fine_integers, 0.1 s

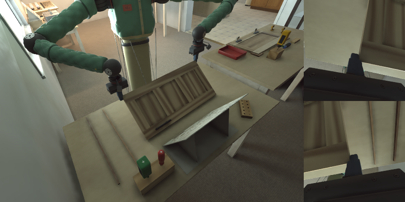R 739 -207 182, 1 -1 -100, 39 -92 1, 0. L 486 380 182, 0 1 -100, 40 -92 -1, 0. Base. Camera 1436 -133 782, -71 11 -69, 22 97 -7
73859,-20706,18167,30688,6208,89,0,48627,37957,18161,-30634,-6356,-57,0,0,0,0

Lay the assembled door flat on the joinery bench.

70744,-21171,13711,30780,6318,-55,44,45969,36244,13703,-30783,-6336,-11,0,-8,5,6
